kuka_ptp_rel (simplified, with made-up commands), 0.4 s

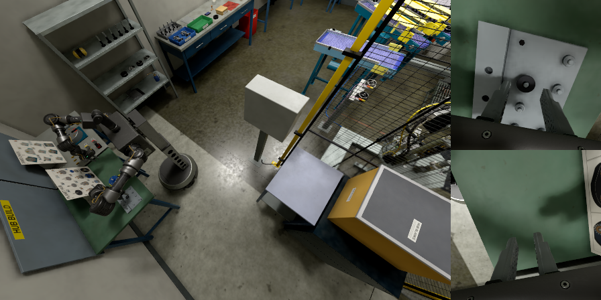R joints 111 39 -118 125 -69 4 79, 436 -269 976, 0 0 -100, 100 6 0, 24. L joints 102 31 -121 121 -63 -4 90, 438 227 909, 0 0 -100, -100 -7 0, 44. Torso joints 762. Base. Camera -130 1108 2245, -25 -35 -90, -69 71 -9

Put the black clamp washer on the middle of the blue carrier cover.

R: PTP_REL {A1 -0.02, A2 -0.06, A3 0.00, A4 -0.12, A5 0.00, A6 0.05, A7 -0.05}
L: PTP_REL {A1 -1.96, A2 -0.22, A3 -0.45, A4 -1.27, A5 0.68, A6 -1.55, A7 -1.04}
